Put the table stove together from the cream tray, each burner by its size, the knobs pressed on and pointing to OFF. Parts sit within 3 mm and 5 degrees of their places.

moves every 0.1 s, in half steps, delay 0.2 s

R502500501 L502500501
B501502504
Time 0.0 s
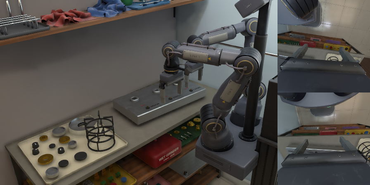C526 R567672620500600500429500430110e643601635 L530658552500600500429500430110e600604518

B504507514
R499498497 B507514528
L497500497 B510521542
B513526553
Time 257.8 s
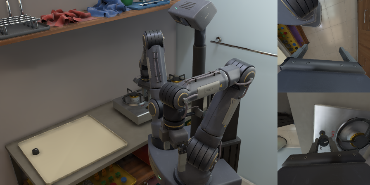C526 R505713659500600499430500571034e512602600 L521658442500600500531500405110e583604489

R591500558502538501500
R583502555500532500500e496528557
R575504550501526498500
R567504542501518498500
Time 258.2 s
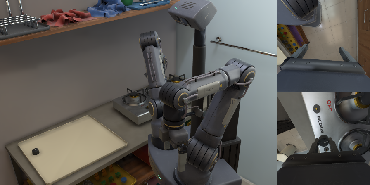C526 R525713672500600500455500589034e508606611 L521658442500600500531500405110e583604489

R550508531500508500500
R542510525
R526512517
R514512508
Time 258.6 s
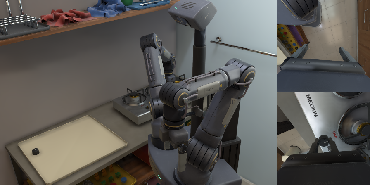C526 R538715681500600499465501594034e508612622 L521658442500600500531500405110e583604489

R506508502
hold
hold
hold
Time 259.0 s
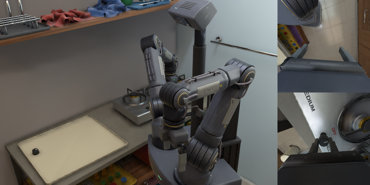C526 R541717683500600500465500594034e509615626 L521658442500600500531500405110e583604489

hold
R499498497
R497498497
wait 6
R501500498
R501504496
R501508496502498501500
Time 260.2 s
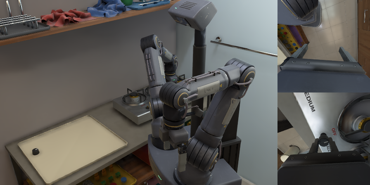C526 R541717683500600499465501594034e509615626 L521658442500600500531500405110e583604489

R501508498
R501508498
R501510498
R501510498
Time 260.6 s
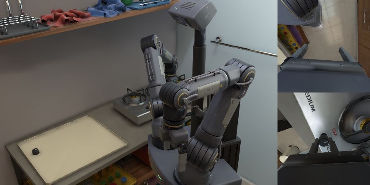C526 R541718683500600500464500593034e509615626 L521658442500600500531500405110e583604489

R500510500
R500510500
R499510497
R499510497
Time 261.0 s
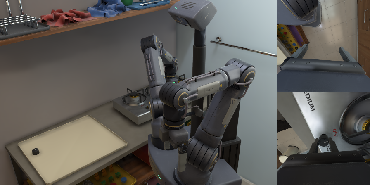C526 R541721683500600500464500593034e509616628 L521658442500600500531500405110e583604489

R501510498
R501510498
R501508498
R501508498
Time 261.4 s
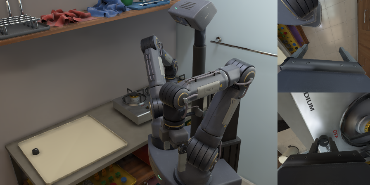C526 R541723683500600500464500593034e509617629 L521658442500600500531500405110e583604489

R501506498
hold
hold
R500510500
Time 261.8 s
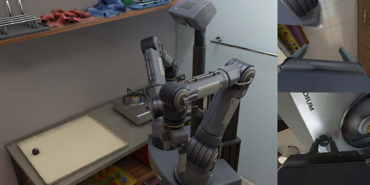C526 R541725683500600500464500593034e509618630 L521658442500600500531500405110e583604489

R500514500
R500520500
R500524500
hold
hold
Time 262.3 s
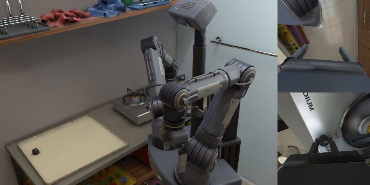C526 R541725683500600501464499593034e509618630 L521658442500600500531500405110e583604489

hold
R500512500
R501504498
R503498499
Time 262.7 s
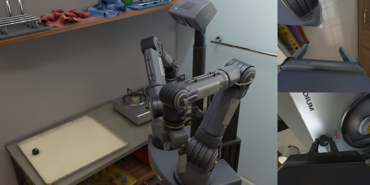C526 R541725683500600500464500593034e509619630 L521658442500600500531500405110e583604489

R503494499
hold
hold
hold
R502496501500500500512
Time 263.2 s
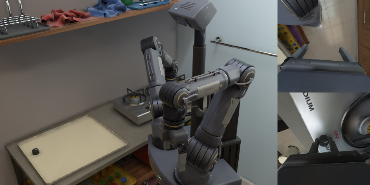C526 R541725683500600500464500593034e509618630 L521658442500600500531500405110e583605489

R502498501
hold
hold
hold
hold
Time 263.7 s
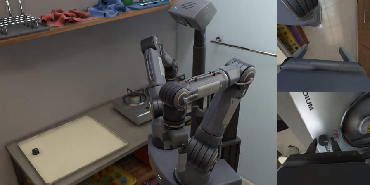C526 R541725683500600500464500593046e509618630 L521658442500600500531500405110e583604489

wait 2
R499482497
R500466496500500500509
R494464489
R484470481
R466476461501494498500
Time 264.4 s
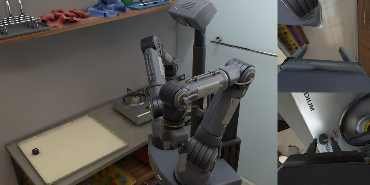C526 R541721683500600500464500593046e509617628 L521658442500600500531500405110e583604489

R448482442501488496500
R433488430501484496500
R426490427501480496500
R423494428501478496500
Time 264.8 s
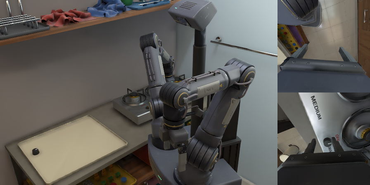C526 R534716675501600501460500592055e508610618 L521658442500600500531500405110e583604489

R418496430501476496500
R415496433502474494500
R418496437504472495500
R415498438504472495500
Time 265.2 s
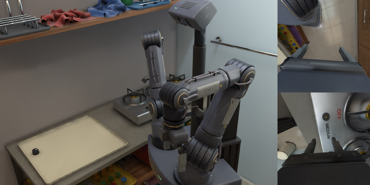C526 R517715659504600503445500584055e511602602 L521658442500600500531500405110e583604489

R414498441504472495500
R413500443504470495500
R411500443503468497500
R408502444503468497500
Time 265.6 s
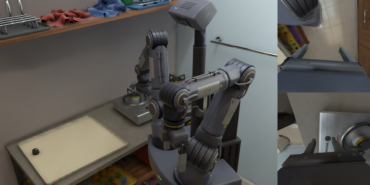C526 R498715646507599508429500570055e517599593 L521658442500600500531500405110e583604489

R410502444506468496500
R408504445506468496500
R409504448505468498500
R409504448507466499500
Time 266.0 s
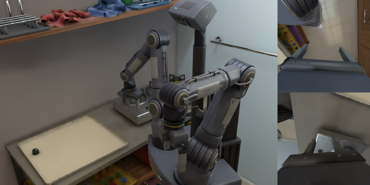C526 R478715634508599514414500550055e517600595 L521658442500600500531500405110e583604489

R407506447507466499500
R406508449507466499500
R404508450507466499500e436530545
R407508452506466500500
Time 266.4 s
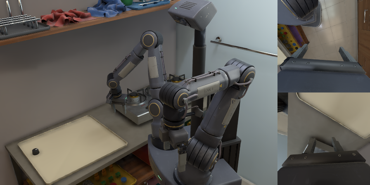C526 R458716622506598521404500527055e509603604 L521658442500600500531500405110e583604489

R405510451506466500500
R405510451508466501500
R403512452508466501500
R403512452507466503500
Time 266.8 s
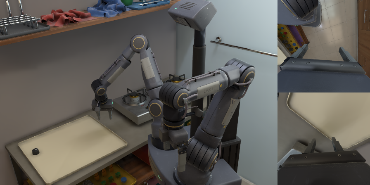C526 R437718612501596527400500502055e494610612 L521658442500600500531500405110e583605489

R402514454507468503500e423548499
R404514455507468503500e424550495
R404514455506468502500e428550486
R403512457506470502500e433548479
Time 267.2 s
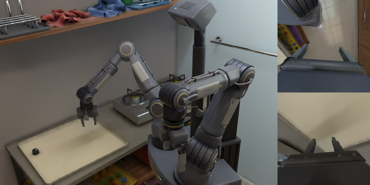C526 R416721601493595532403500477055e476620613 L520658442500600500531500405110e583605489

R401514458507470505500e435550474
R402514458507472505500e439552469
R400514460505472504500e443554466
R401514462505474504500e446556463
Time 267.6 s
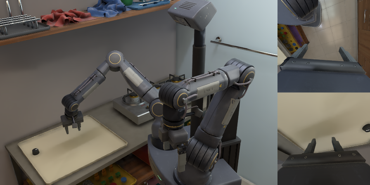C526 R394725592484593533411501455055e461631609 L520658442500600500531500405110e583604489

R398512465504476506500e447560459
R402512469504478506500e454560458
R404510472502480505500e457562452
R412510477503486503500e460568449
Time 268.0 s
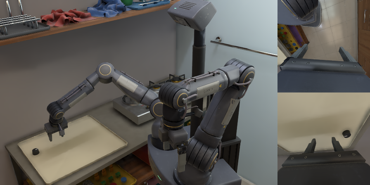C526 R372728583476591533421501439055e448644600 L520658442500600500531500405110e583605489

R424508485501490503500
R439510491
R451510493
R469512496
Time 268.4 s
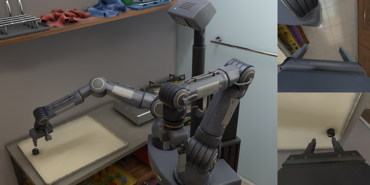C526 R352731578471590531428501430055e440659589 L520658442500600500531500405110e583605489

R484512498
R494506500
hold
hold
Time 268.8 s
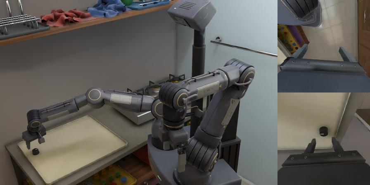C526 R345734576470590531429500430055e436669581 L520658442500600500531500405110e583605489

hold
R502498501
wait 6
R506498502
hold
hold
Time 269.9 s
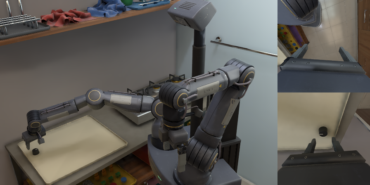C526 R344734577470590531429500430055e436669581 L520658442500600500531500405110e583605489

hold
R504508501
R504518501
R504524501
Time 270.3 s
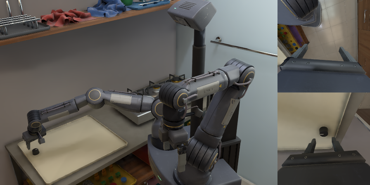C526 R345735577470590531429500430055e436668581 L520658442500600500531500405110e583605489

R503526499
R503526499
R503522499
R502516501
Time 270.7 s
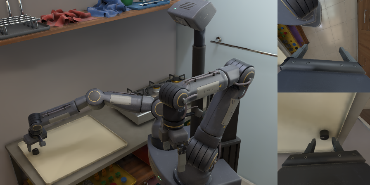C526 R345740577470590531429500430055e436670582 L520658442500600500531500405110e583605489

R502508501
hold
hold
R503498499500500500469
